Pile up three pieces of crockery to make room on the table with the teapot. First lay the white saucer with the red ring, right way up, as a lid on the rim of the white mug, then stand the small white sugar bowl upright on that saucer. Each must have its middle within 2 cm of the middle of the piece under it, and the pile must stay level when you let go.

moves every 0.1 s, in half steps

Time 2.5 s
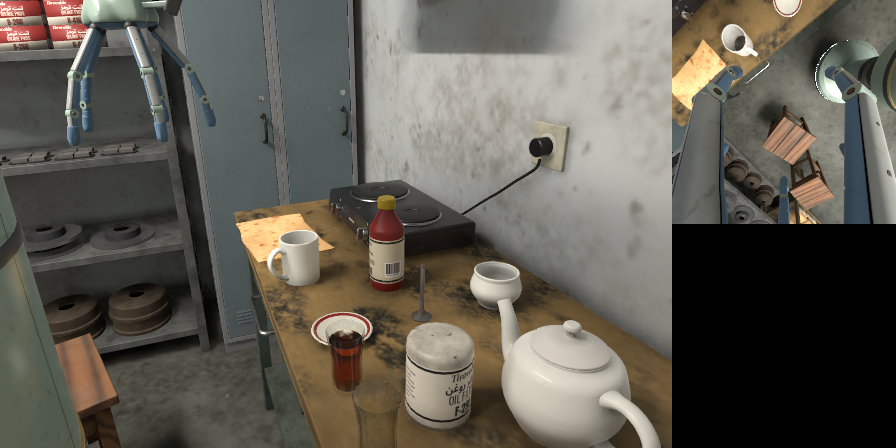C521 R427524426500600500405500469182t500400692i595469692m559581692r441581692l405469692e425411387

Rt500502500i498501500m499498500r501498500l502501500
Rt500500499i493502501m496494501r504494501l507502501
Rt500521507i488504503m487482506r513482506l512504503
Rt500526507i487504502m487482505r513482505l513504502
Rt500526506i489504501m489485503r511485503l511504501
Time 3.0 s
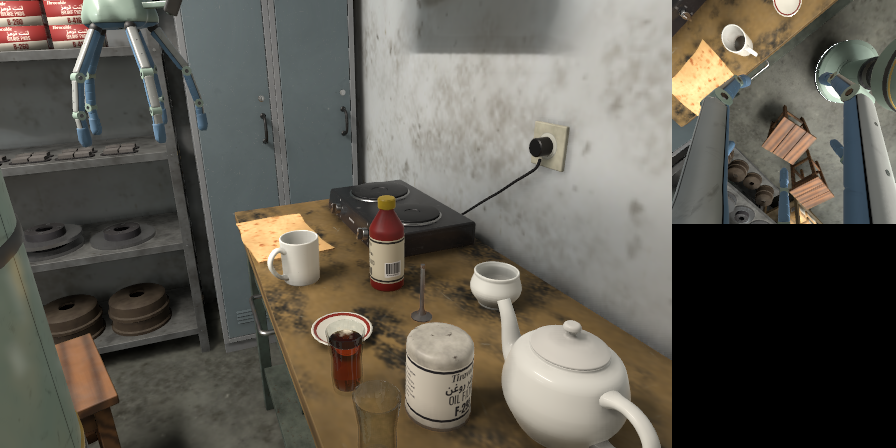C521 R427524426500600500405500469148t500419697i583473694m547565696r453565696l417473694e425411387

Rt500530503i491503500m494491500r506491500l509503500
Rt500534499i491503500m495493499r505493499l509503500
Rt500535497i491503500m495493499r505493499l509503500
Rt500534493i491503499m495493499r505493499l509503499
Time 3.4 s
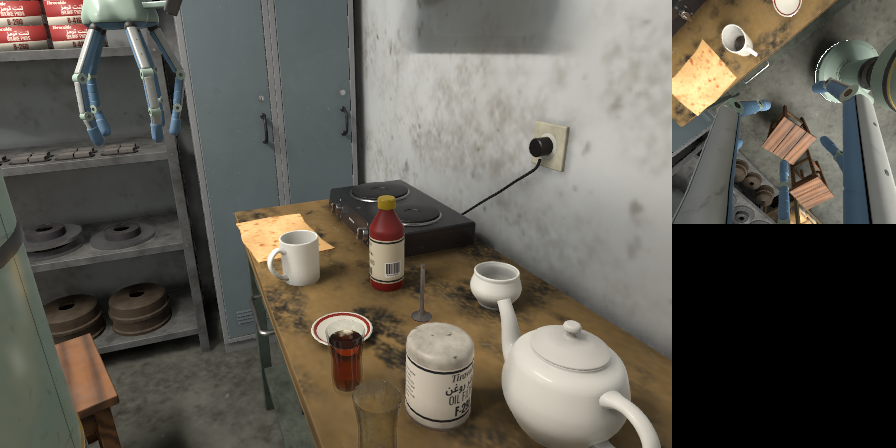C521 R427524426500600500405500469101t500462698i570477694m539553696r461553696l430477694e425411387

Rt500533490i492503499m495493499r505493499l508503499
Rt500532487i493502498m495493498r505493498l507502498
Rt500530484i493502498m496494498r504494498l507502498
Rt500528482m496494498r504494498
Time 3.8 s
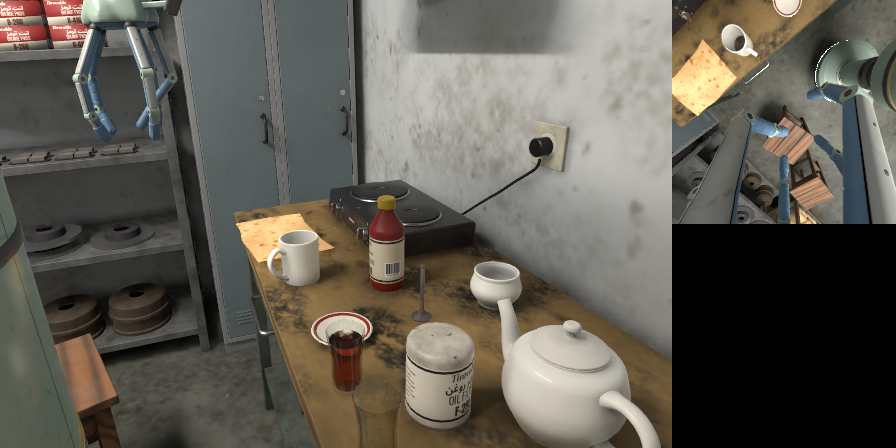C521 R427524426500600500405500469065t500506682i560481692m532544694r468544694l440481692e425411387

Rt500526479m496495498r504495498
R504504499500504500500t500523477
R511508497500512500500t500519479
R524518495499526502500t500515483
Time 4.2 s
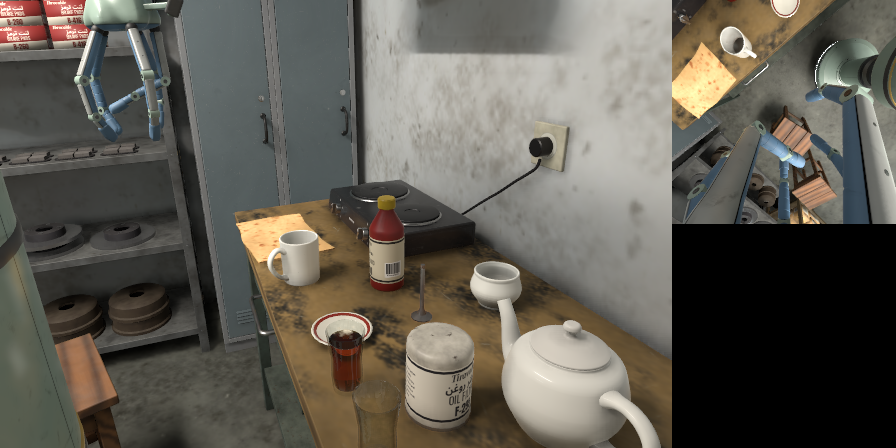C521 R428525426500600500404500473078t500539653i557481691m529539692r471539692l443481691e426412387

R538530490499542504500t500509491
R552542486501556504500t500503487
R563548485501564504500t500497499
R568550482500570506500t500496501
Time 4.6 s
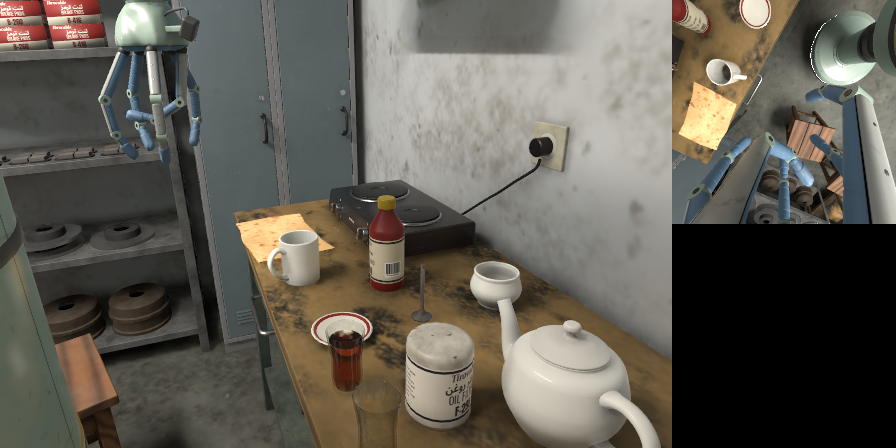C521 R438533423497600500401497510084t500547639i557481691m529539692r471539692l443481691e435416388

R570552481503572505500t500497500
R570552481503570503500t500499498
R571554479503570505500t500500497
R572554481505570504500t500500497
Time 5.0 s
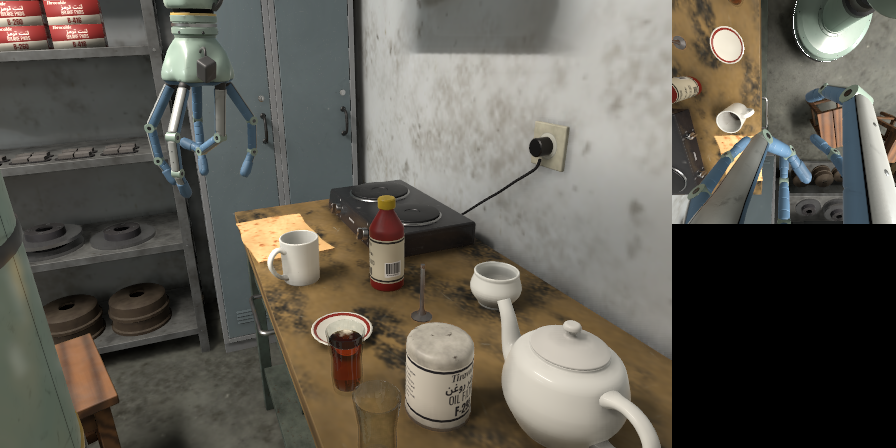C521 R453545420493600504419492559082t500544639i557481691m529539692r471539692l443481691e449424386

R573552480506570502500t500500497
R571554479506570502500t500500496
R572556475503570503500t500500496
R572556475504570501500t500500496
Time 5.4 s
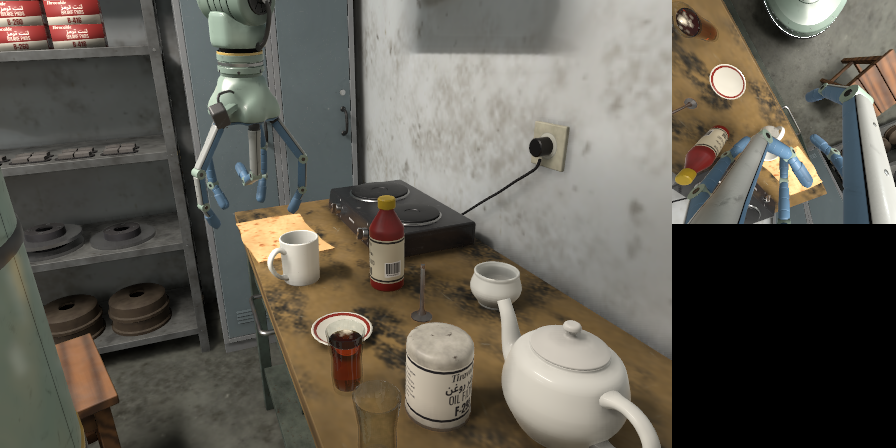C521 R466555416494599510454488588082t500544635i557481691m529539692r471539692l443481691e461433383

R570556475506568500500t500500496
R569560472507568498500t500501496
R569562470505568497500t500501496
R570562475505568497500t500500496
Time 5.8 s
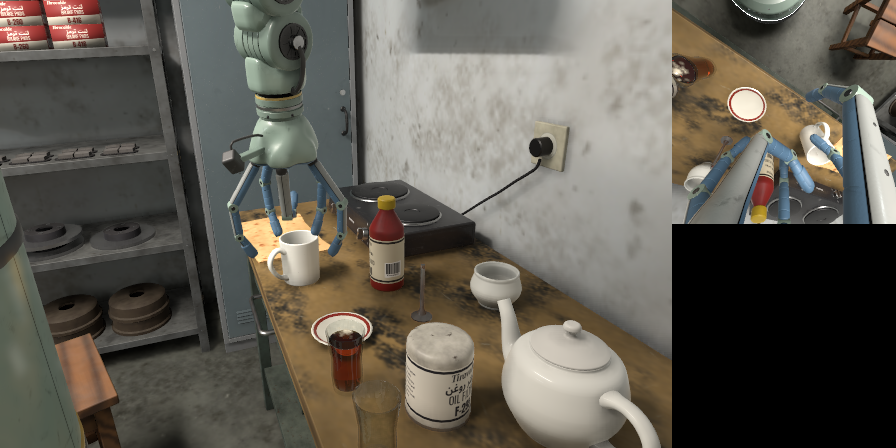C521 R484569410501599516509484598082t500545629i557481691m529539692r471539692l443481691e472443380

R569564472505568497500t500500496
R562566474506562495500t500500496
R552564478504554495500t500500496
R538556484503540497500t500500497
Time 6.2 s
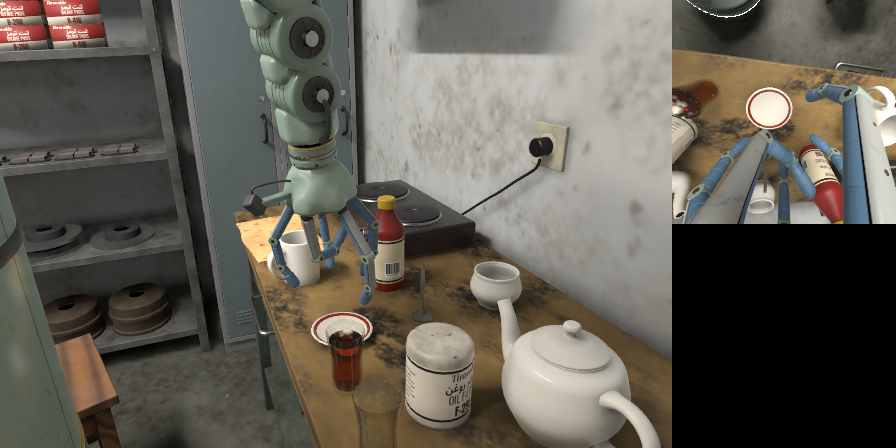C521 R498583405510598517552481584082t500545623i557481691m529539692r471539692l443481691e479456380

R521540492503524497500
R509524496501510496500
hold
hold
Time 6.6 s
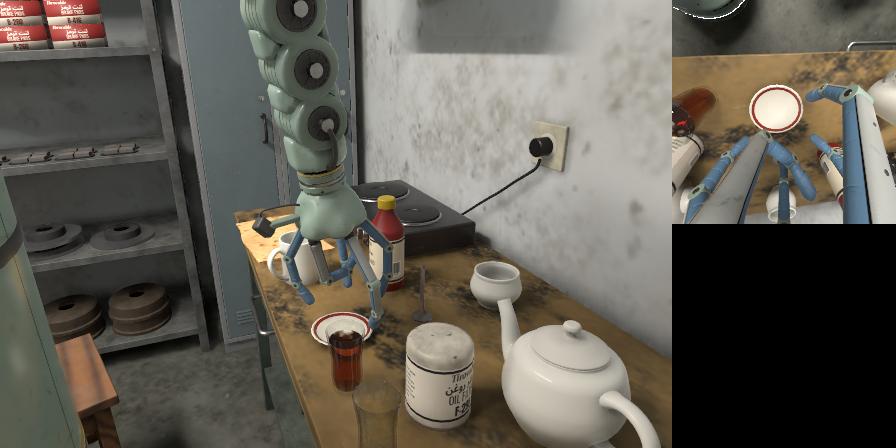C521 R501589403513598516560479577082t500545622i557481691m529539692r471539692l443481691e481461380

hold
R499502502500500500500t500500501
R499512502t500499500
R500524500t500499500
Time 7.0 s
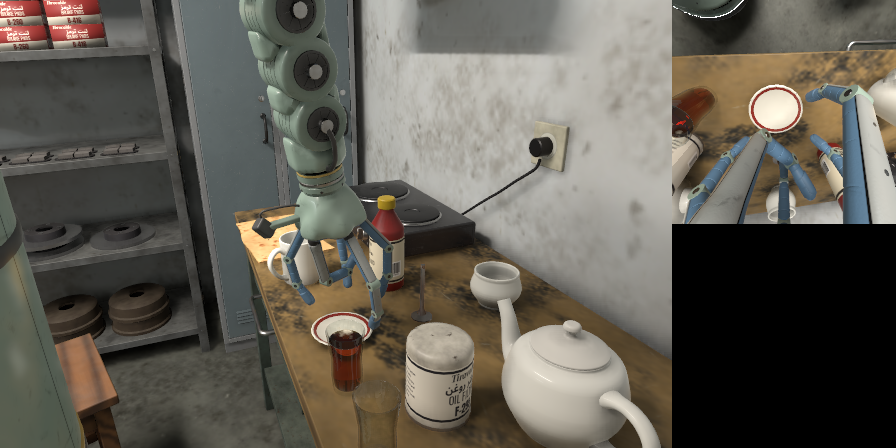C521 R501590403513598516560479577082t500545622i557481691m529539692r471539692l443481691e481462381

R500530500
R498530499t500499500
R498526499t500499501
R498518499t500499501
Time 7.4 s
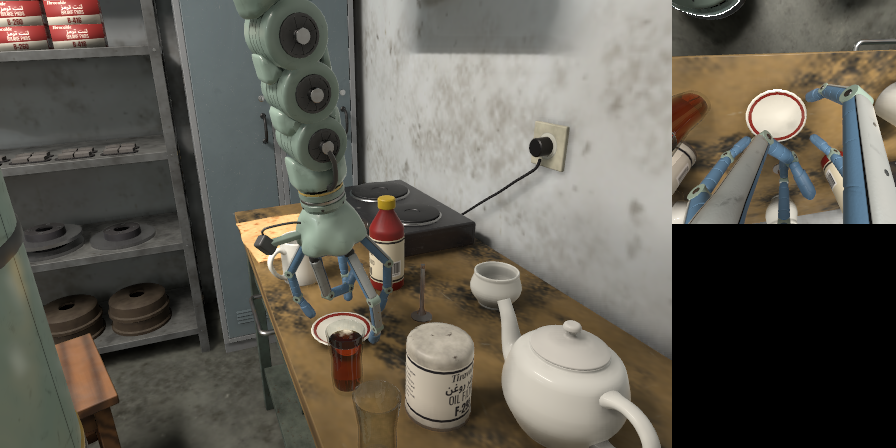C521 R501596404513598516560479577081t500543622i557481691m529539692r471539692l443481691e482468381

R500508500t500499501
Rt500499501
Rt500499501
Rt500499501
Rt500499501i496501500l504501500
Rt500499501
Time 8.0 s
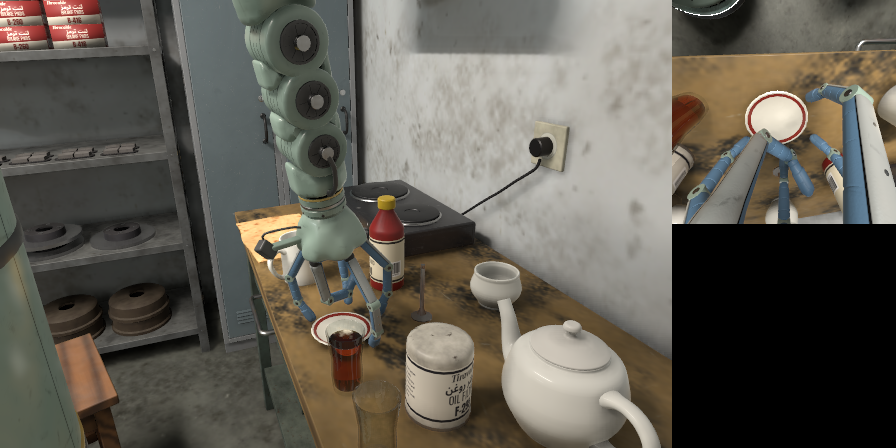C521 R501597404513598516560479577080t500542624i557481691m529539692r471539692l443481691e482469381

Ri496501500l504501500
Ri496501500l504501500
Ri496501500l504501500
Ri496501500l504501500
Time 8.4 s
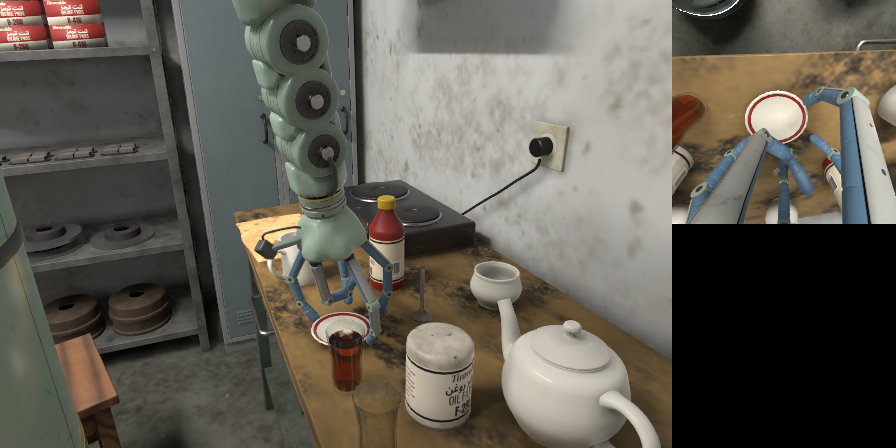C521 R501597404513598516560479577080t500541625i551483691m529539692r471539692l449483691e482469381

Ri497501500l503501500
Ri497501500l503501500
Ri496501500l504501500
hold
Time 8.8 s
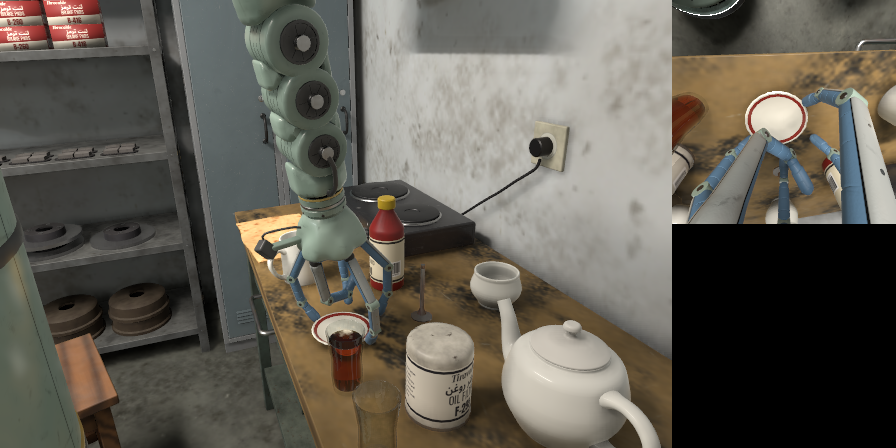C521 R501597404513598516560479577080t500541625i550484691m529539692r471539692l450484691e482469381

Ri496501500l504501500
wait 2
R500492500
R499482502
R495466511
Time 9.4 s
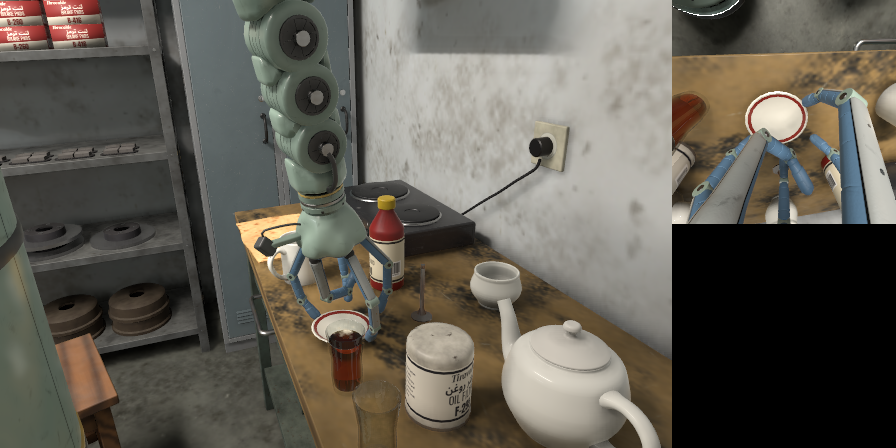C521 R501595404513598516560479577080t500541625i549484692m529539692r471539692l451484692e481467381

R488454526500498500500
R480442548500496500500
R474436567500496500500
R471438579500494500500
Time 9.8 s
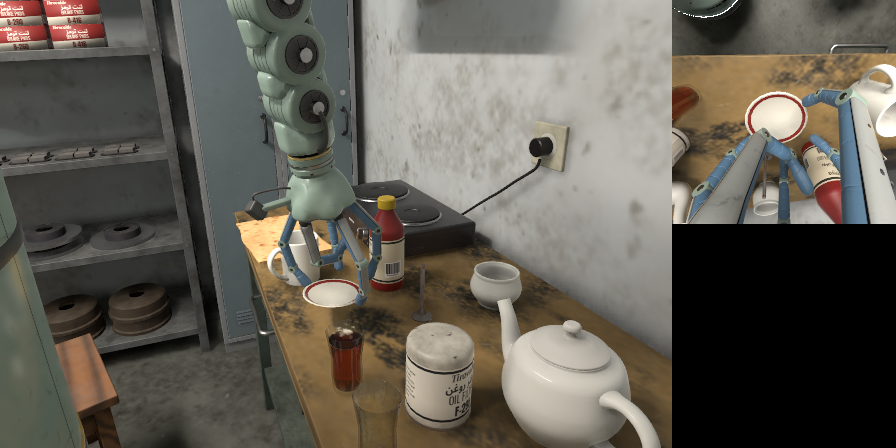C521 R497583413513598517559478578080t500541625i549484692m529539692r471539692l451484692e473457387

R466446580499494502500
R468450582499494502500
R466452586501494502500
R466458588502494501500
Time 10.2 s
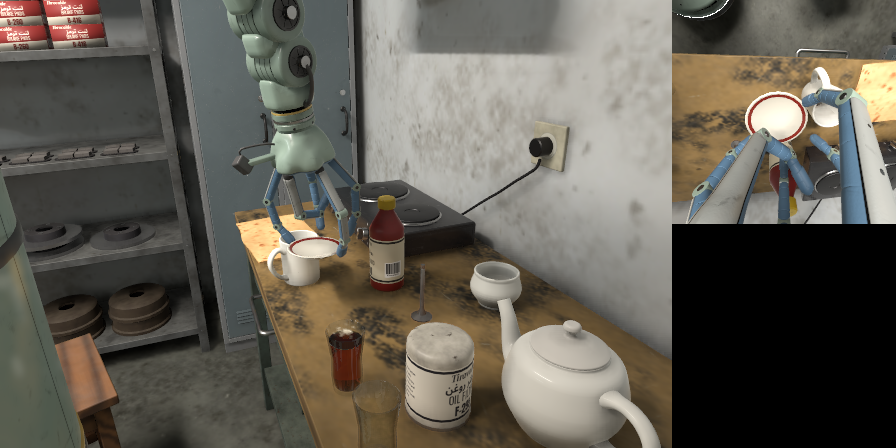C521 R490572430512598516555480581080t500541625i549484692m529539692r471539692l451484692e462451396

R467464590502494501500
R468480582499494502500
R473494571501494502500
R483510545
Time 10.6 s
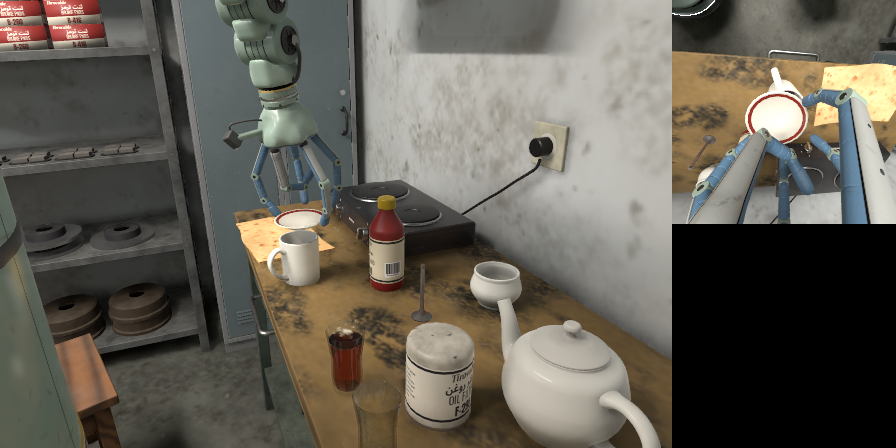C521 R483567448511598517552480583080t500541625i549484692m529539692r471539692l451484692e456452403

R492518521502498501500e501526502
R497512510
hold
R501502498
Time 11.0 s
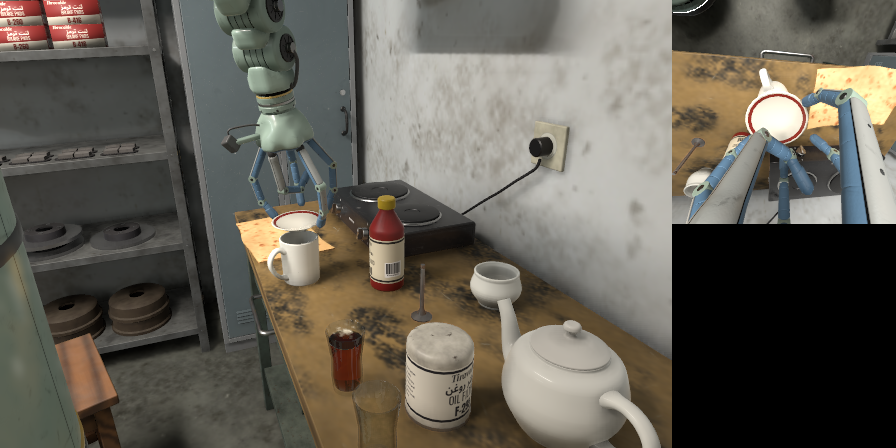C521 R482570451511598517551479583080t500541625i549484692m529539692r471539692l451484692e456456404

hold
hold
hold
R500510500
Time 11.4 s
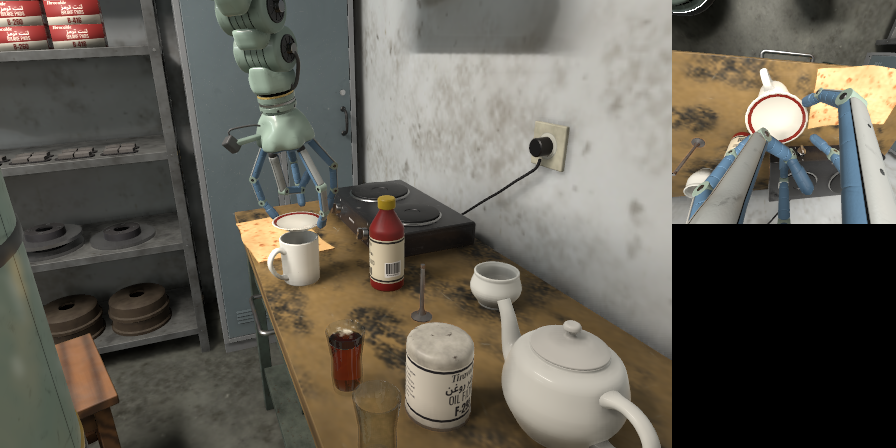C521 R482570451511598518551479583080t500541625i549484692m529539692r471539692l451484692e456456404

R500520500
R501524498
R501522498
R500518500
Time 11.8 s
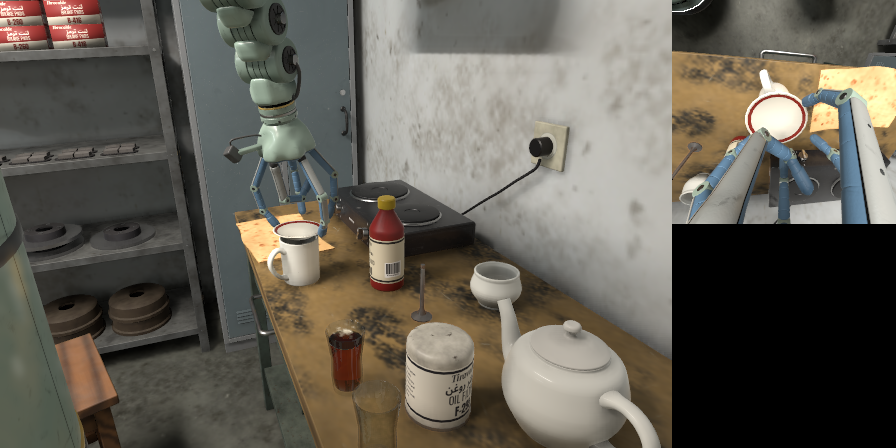C521 R482574450511598518551479583080t500541625i549484692m529539692r471539692l451484692e457460404

R500512500
hold
hold
R500500500t500500499i504499500l496499500
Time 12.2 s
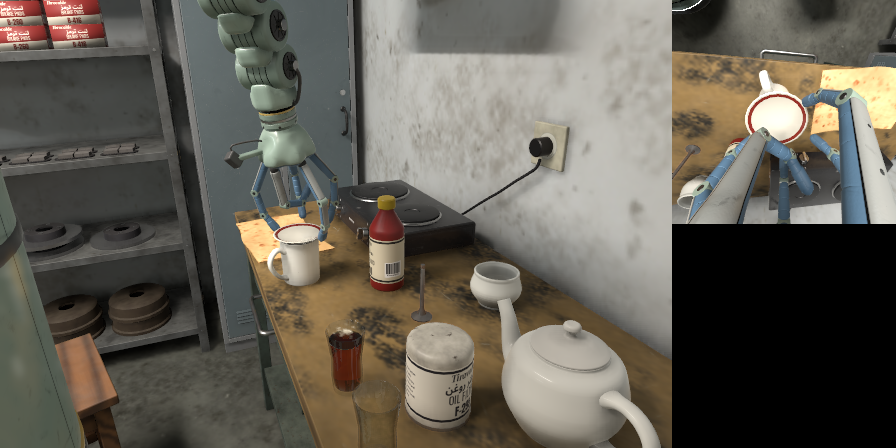C521 R482576451511598518551479583080t500541625i549484692m529539692r471539692l451484692e457461404

hold
Ri504499500l496499500
Rt500500499i504499500l496499500
Ri504499500l496499500
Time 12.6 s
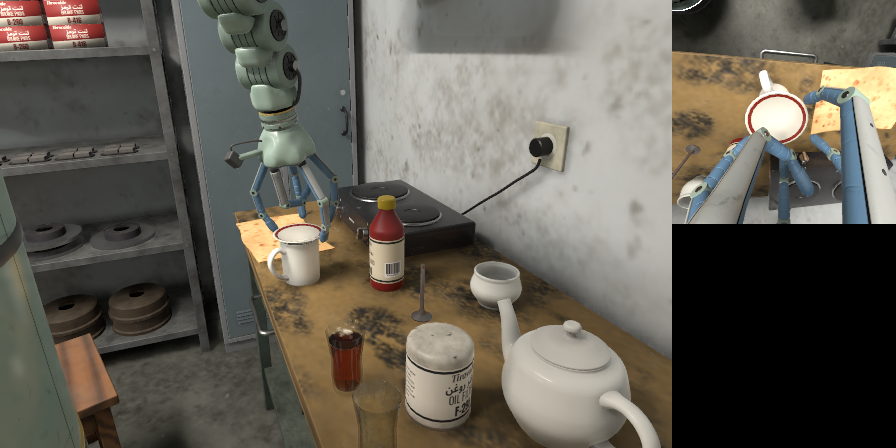C521 R482576451511598518551479583080t500541624i554482692m529539692r471539692l446483692e457461405

Ri504499500l496499500
Rt500500499i504499500l496499500
Rl497499500
hold
Rt500501499
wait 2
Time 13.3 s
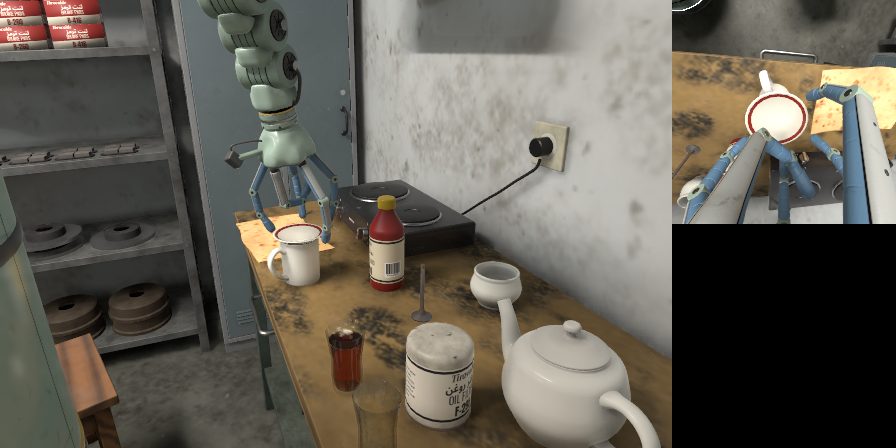C521 R482576451511598518551479583080t500542621i559481692m529539692r471539692l441481692e457461405

R500490500t500502498
R502474499
R507448498
R516428494502502499500
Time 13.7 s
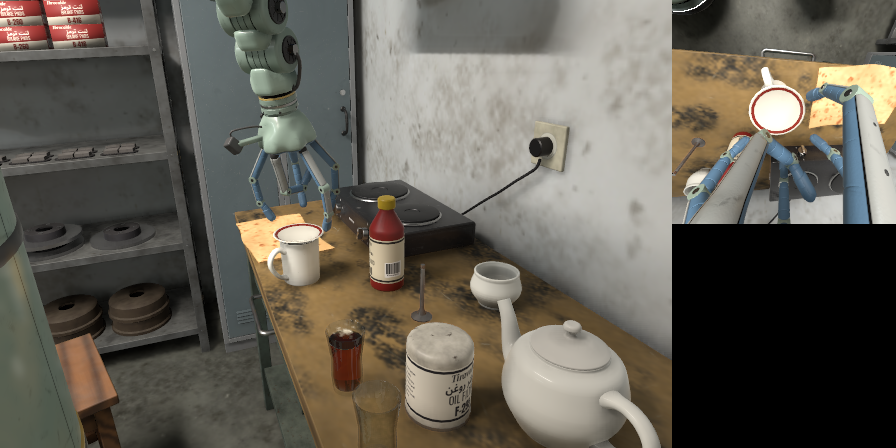C521 R483568450511598518551479583081t500544620i559481692m529539692r471539692l441481692e457456404

R535416487503504497500
R558414481505506497500t500500501
R574426474505508497500t500501501
R587440467507510496500
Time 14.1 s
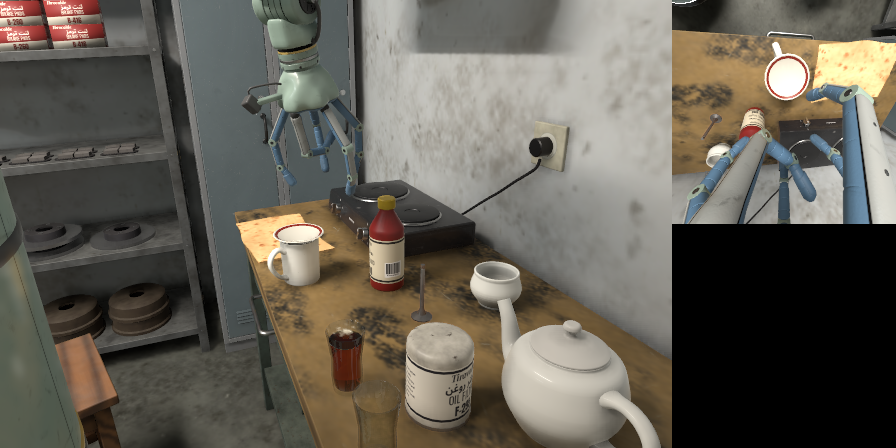C521 R496551446515596522555474579082t500544620i559481692m529539692r471539692l441481692e460442398

R594458463508512494500t500501501
R601472463509512492500
R602482463507512492500t500500502
R603492461507512492500
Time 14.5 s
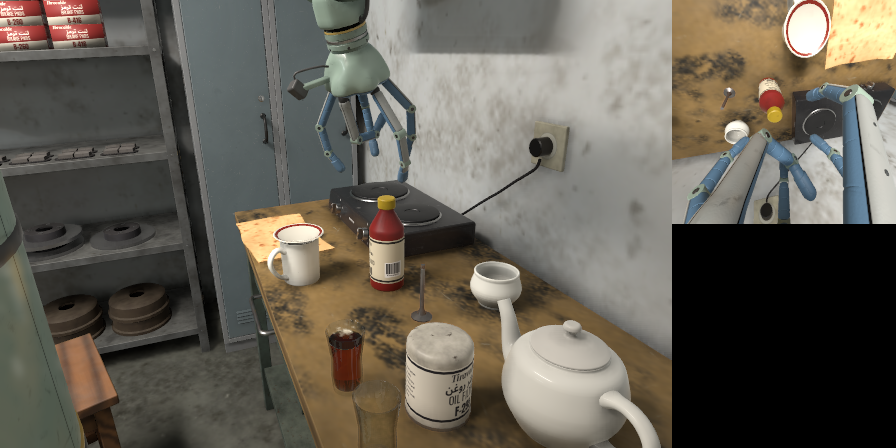C521 R518546438521594526560467573082t500545622i559481692m529539692r471539692l441481692e471439389

R604504459509512492500
R603514461509512490500t500501501
R603522461509512490500
R599532467509512490500t500500499
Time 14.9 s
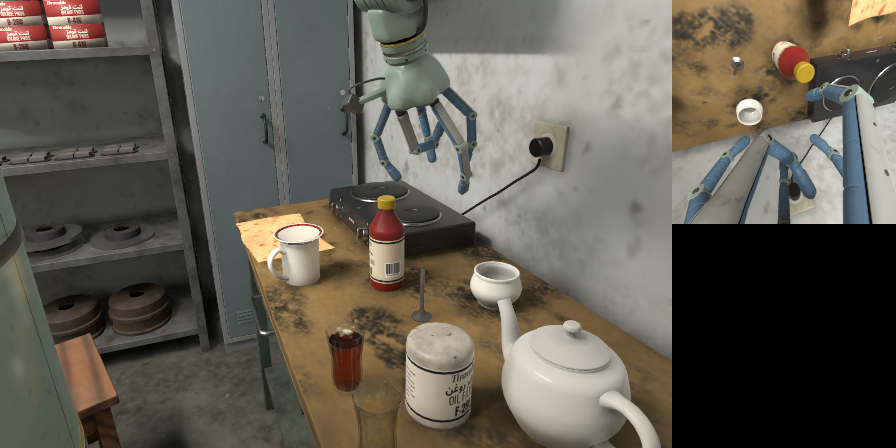C521 R537548431527592529563460566083t500546624i559481692m529539692r471539692l441481692e484444381

R595546467509512490500t500498499
R586560469507510490500
R577572472507510492500t500498499
R563584477507508492500t500499498
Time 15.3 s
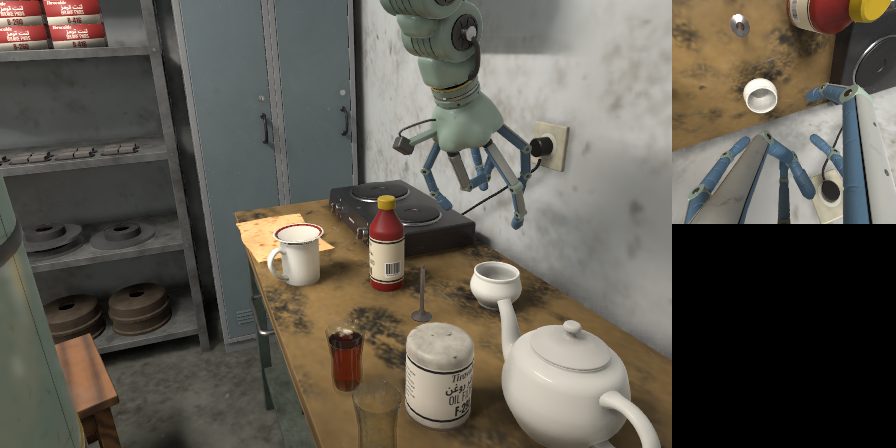C521 R559562423535588531566453558081t500543622i559481692m529539692r471539692l441481692e496458375

R544588484504506493500t500499498
R529578492t500499497e522580488
R511562499t500499497e510562495
R502538501t500499497
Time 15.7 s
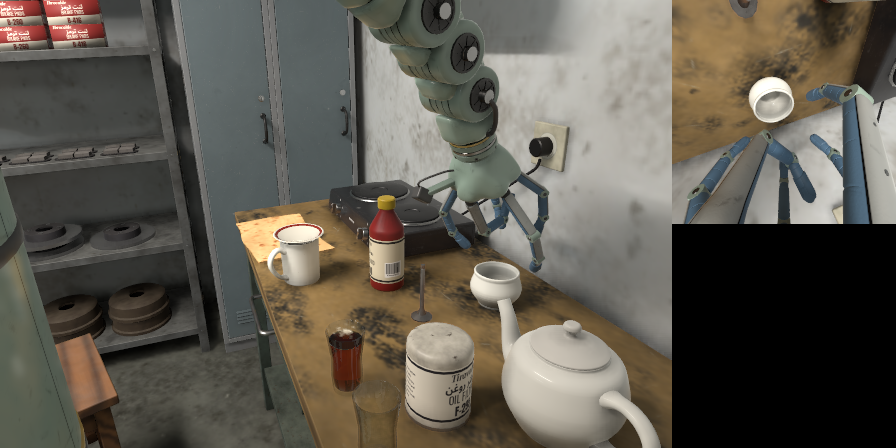C521 R564577421537587532566451556080t500542618i559481692m529539692r471539692l441481692e501475373

R497518503502500499500t500500498
hold
Rt500500499
hold
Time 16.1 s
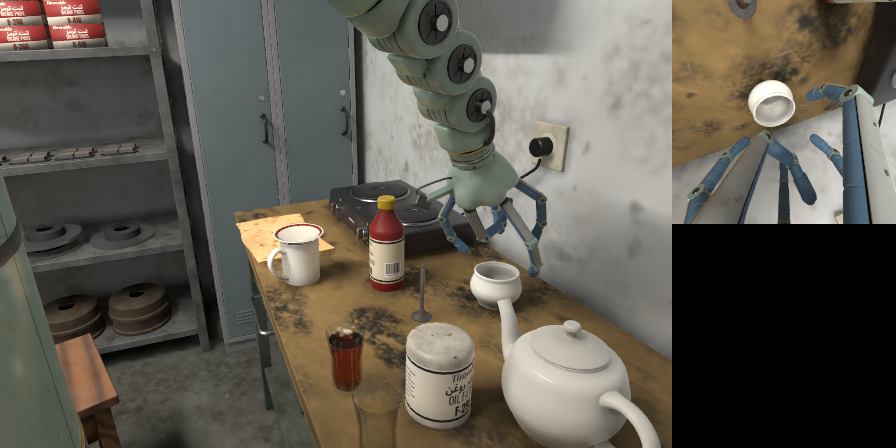C521 R564579421538587532566450556080t500542616i559481692m529539692r471539692l441481692e501477373

hold
hold
hold
R499500504
hold
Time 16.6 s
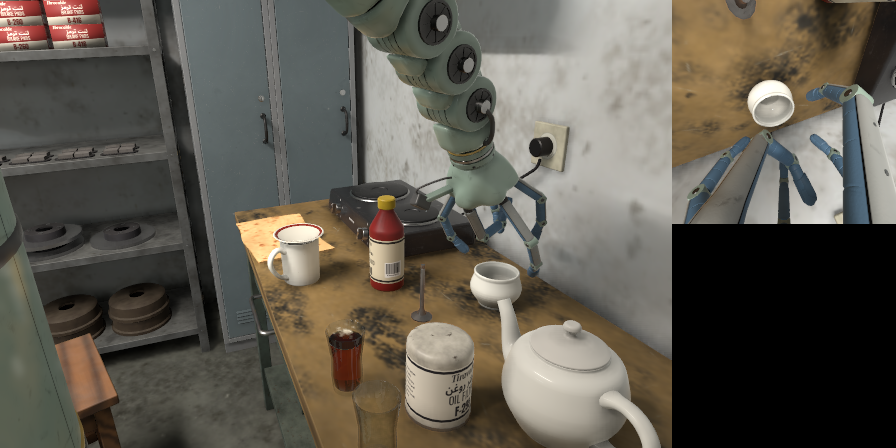C521 R564579422538587532566450556080t500542616i559481692m529539692r471539692l441481692e501477373

hold
hold
R500512500t500499500
R500524500
R499536502t500499500
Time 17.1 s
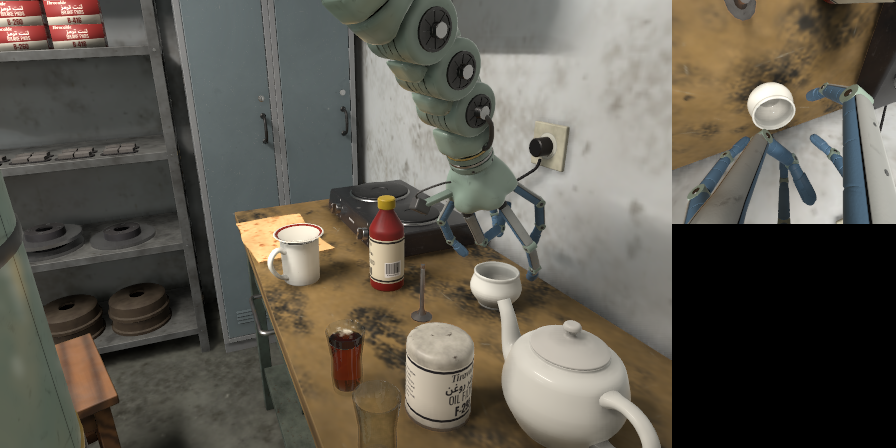C521 R564581422538587532566450556080t500541616i559481692m529539692r471539692l441481692e501479373

R498542501t500499499
R496544499
R498536499
R500522500t500500499
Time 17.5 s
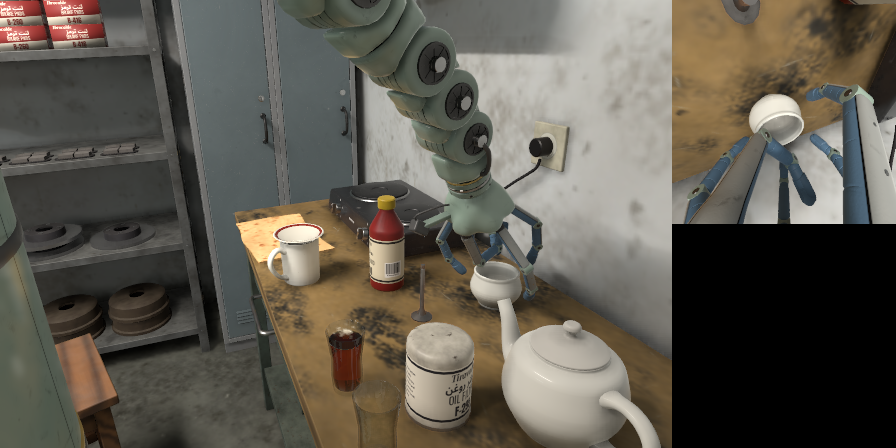C521 R564589422538587532567450556079t500540615i559481692m529539692r471539692l441481692e502487374

R500516500
R500508500
hold
hold
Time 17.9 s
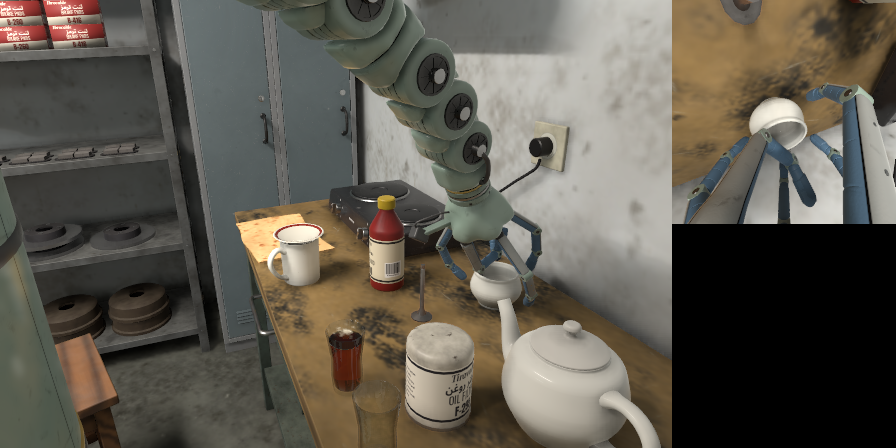C521 R564591422538587532566450556079t500540614i559481692m529539692r471539692l441481692e501489373

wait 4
R501502498
hold
Rt500500501
hold
Rt500501501
Ri490503500l510503500
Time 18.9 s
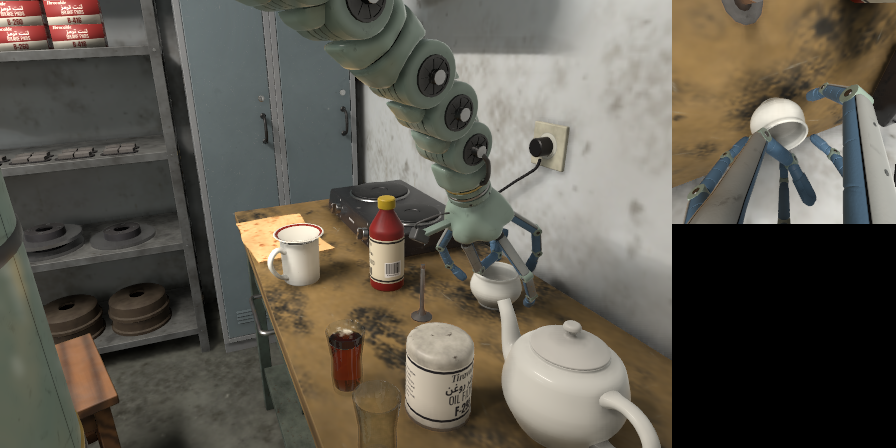C521 R564592422538587532566450556080t500541615i559481692m529539692r471539692l441481692e502489373

hold
Ri490503500l510503500
Rt500500501i491503500l509503500
Ri492503500l508503500
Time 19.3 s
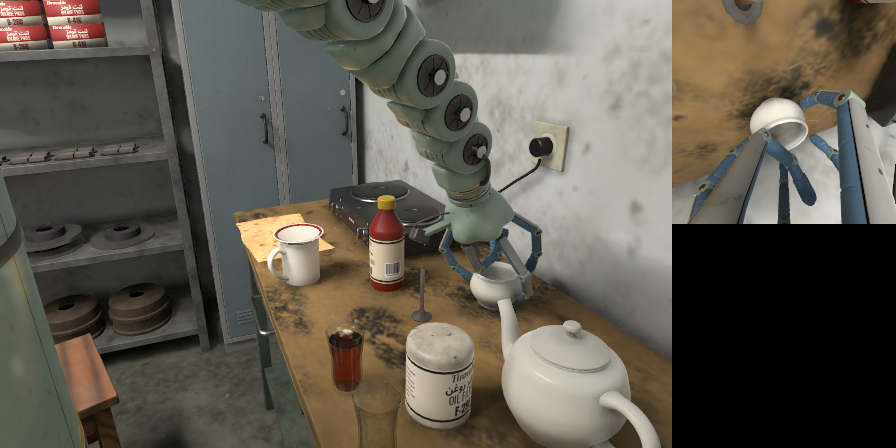C521 R564592422538587532566450556080t500541616i545485692m529539692r471539692l455485692e502489373

Rt500501501i492503500l508503500
Ri492503500l508503500
Rt500501501i491503499l508503499
Ri490503499
hold
Rt500501501
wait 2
R500490500
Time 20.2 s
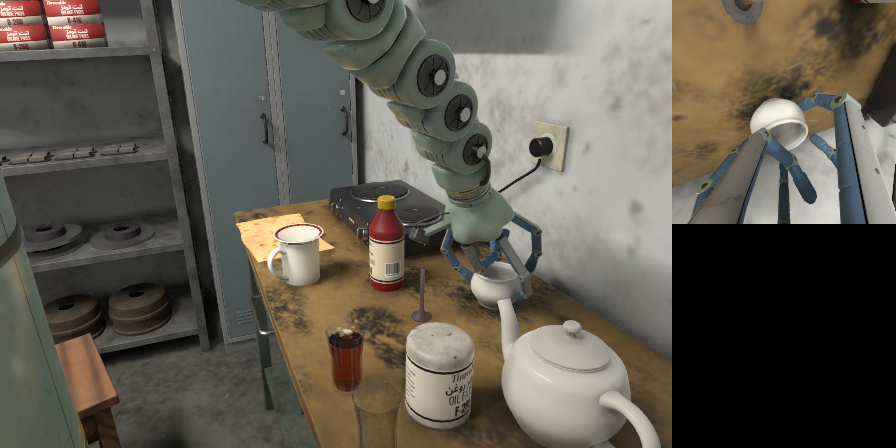C521 R564592422538587532566450556081t500544618i542486692m529539692r471539692l456486692e502489373

R500478500
R500458500
R496438501
R486414504
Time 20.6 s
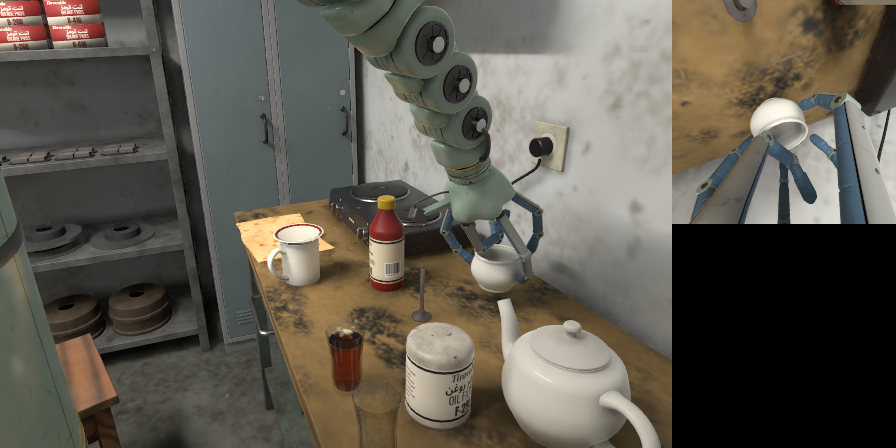C521 R563582422538586533566450556081t500543618i543486692m529539692r471539692l456486692e501481373

R477402508500498500500
R466396511500496500500
R454402514498496501500
R438412519497494503500
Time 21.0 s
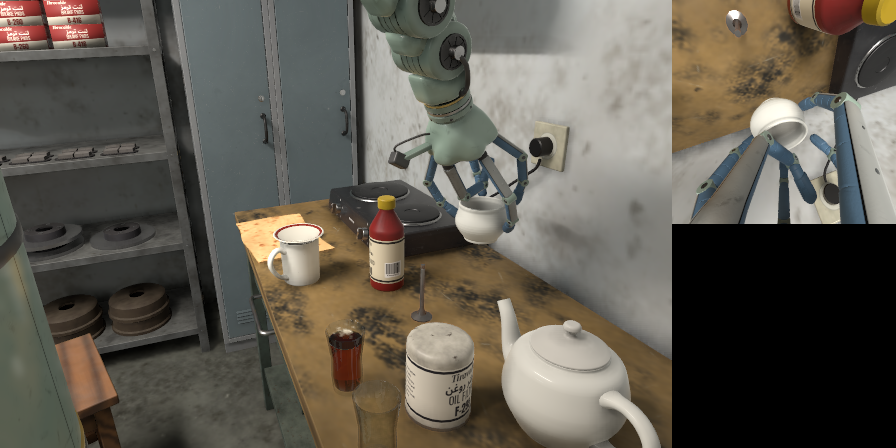C521 R555560425538586533564449557081t500544618i543486693m529539692r471539692l456486692e495460375

R428420527499492502500
R419432526499492502500
R412442530499492502500
R407452533499492502500
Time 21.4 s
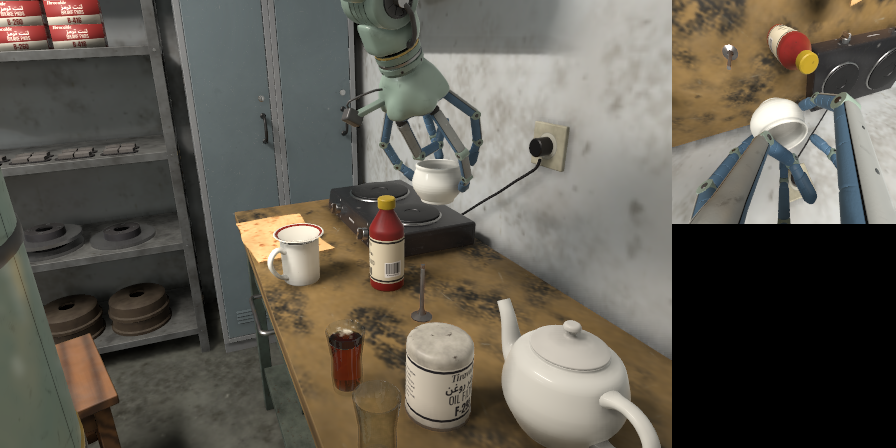C521 R538547430536586536561449561081t500544618i543486693m529539692r471539692l456486692e482443379

R401462533498490501500
R398474535498490501500
R398484535499490502500
R398496535499490502500
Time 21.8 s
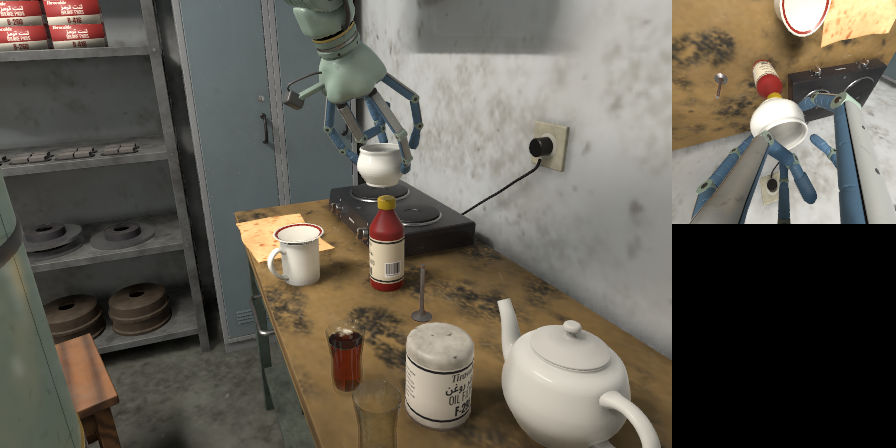C521 R516542438533586538557450565081t500544618i543486693m529539692r471539692l456486692e467434384

R398504535499490502500
R398516535499490502500
R399528531499490502500
R407540531500490500500
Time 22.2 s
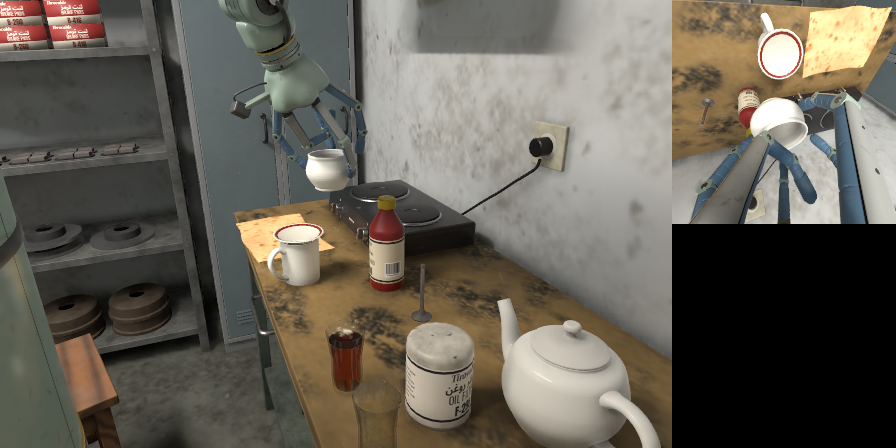C521 R495546445531586540552449569081t500544618i543486693m529539692r471539692l456486692e454434390

R415554527499492502500
R436566521499494502500
R456566514
R477552506500496500500
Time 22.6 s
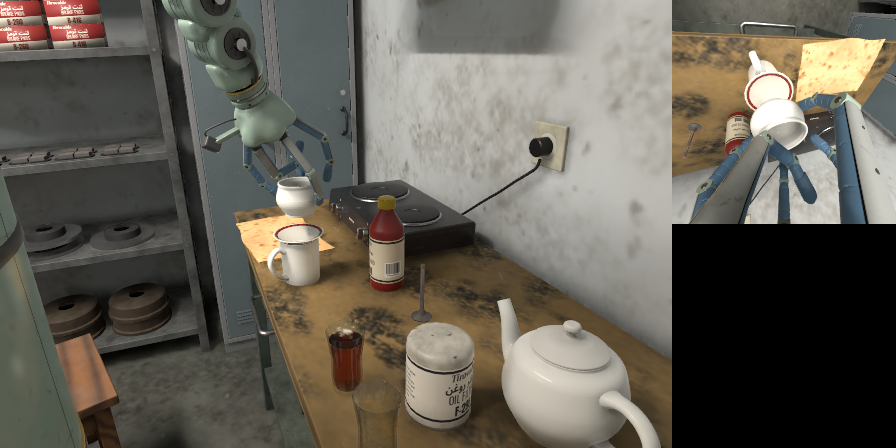C521 R482560449529587541550450571081t500544618i543486693m529539692r471539692l456486692e447443398

R491534502
R498516499
hold
hold
